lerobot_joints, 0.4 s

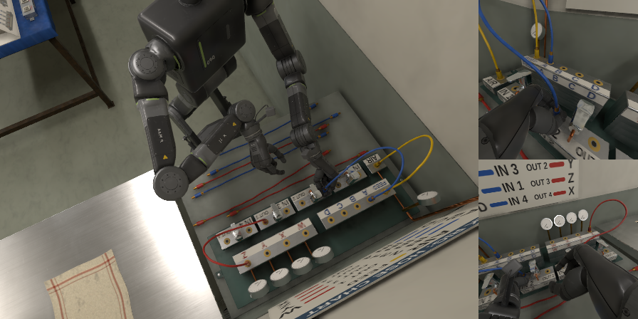R joints 67 40 -93 132 10 -106 158, 443 -136 180, 61 33 -72, 52 -85 5, 13, tips 15 27 124, 15 67 125, 6 43 74, -10 40 66, -22 39 60. L joints 37 2 -52 72 -7 -49 102, 595 -83 52, 34 -61 -71, -89 -45 -4, 0, tips 24 -46 121, 17 -57 125, 6 -45 63, -10 -43 56, -22 -42 51. Torso joints 391. Base. Camera 595 -443 1076, -29 24 -93, 76 65 -7
{"right_j1.pos": 67.3, "right_j2.pos": 39.6, "right_j3.pos": -92.5, "right_j4.pos": 131.8, "right_j5.pos": 10.3, "right_j6.pos": -106.3, "right_j7.pos": 157.9, "right_grip.pos": 13, "right_thumb_x.pos": 15.2, "right_thumb_y.pos": 27.2, "right_thumb_z.pos": 124.4, "right_index_x.pos": 14.9, "right_index_y.pos": 66.6, "right_index_z.pos": 125.3, "right_middle_x.pos": 6.5, "right_middle_y.pos": 43.3, "right_middle_z.pos": 74.1, "right_ring_x.pos": -9.9, "right_ring_y.pos": 40.2, "right_ring_z.pos": 66.0, "right_little_x.pos": -21.5, "right_little_y.pos": 38.8, "right_little_z.pos": 59.8, "left_j1.pos": 37.2, "left_j2.pos": 2.2, "left_j3.pos": -51.9, "left_j4.pos": 72.4, "left_j5.pos": -7.0, "left_j6.pos": -49.2, "left_j7.pos": 101.9, "left_grip.pos": 0, "left_thumb_x.pos": 23.6, "left_thumb_y.pos": -45.6, "left_thumb_z.pos": 120.7, "left_index_x.pos": 16.8, "left_index_y.pos": -56.9, "left_index_z.pos": 124.5, "left_middle_x.pos": 6.4, "left_middle_y.pos": -44.9, "left_middle_z.pos": 62.7, "left_ring_x.pos": -10.1, "left_ring_y.pos": -43.1, "left_ring_z.pos": 56.0, "left_little_x.pos": -22.0, "left_little_y.pos": -42.2, "left_little_z.pos": 50.9, "t1.pos": 390.6, "forward.pos": 0.0, "left.pos": 0.0, "turn_left.pos": 0.0}

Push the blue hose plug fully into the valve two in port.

{"right_j1.pos": 67.3, "right_j2.pos": 39.7, "right_j3.pos": -92.5, "right_j4.pos": 131.7, "right_j5.pos": 10.3, "right_j6.pos": -106.2, "right_j7.pos": 157.8, "right_grip.pos": 13, "right_thumb_x.pos": 14.9, "right_thumb_y.pos": 27.4, "right_thumb_z.pos": 123.9, "right_index_x.pos": 14.8, "right_index_y.pos": 66.2, "right_index_z.pos": 125.2, "right_middle_x.pos": 6.4, "right_middle_y.pos": 43.4, "right_middle_z.pos": 74.3, "right_ring_x.pos": -9.9, "right_ring_y.pos": 40.2, "right_ring_z.pos": 65.7, "right_little_x.pos": -21.3, "right_little_y.pos": 38.7, "right_little_z.pos": 59.8, "left_j1.pos": 36.1, "left_j2.pos": 5.6, "left_j3.pos": -51.0, "left_j4.pos": 79.5, "left_j5.pos": -4.8, "left_j6.pos": -53.2, "left_j7.pos": 100.2, "left_grip.pos": 2, "left_thumb_x.pos": 19.2, "left_thumb_y.pos": -34.0, "left_thumb_z.pos": 122.4, "left_index_x.pos": 16.0, "left_index_y.pos": -64.5, "left_index_z.pos": 124.4, "left_middle_x.pos": 6.4, "left_middle_y.pos": -44.9, "left_middle_z.pos": 64.7, "left_ring_x.pos": -10.2, "left_ring_y.pos": -42.6, "left_ring_z.pos": 58.0, "left_little_x.pos": -22.0, "left_little_y.pos": -41.7, "left_little_z.pos": 52.9, "t1.pos": 390.6, "forward.pos": 0.0, "left.pos": 0.1, "turn_left.pos": 0.0}
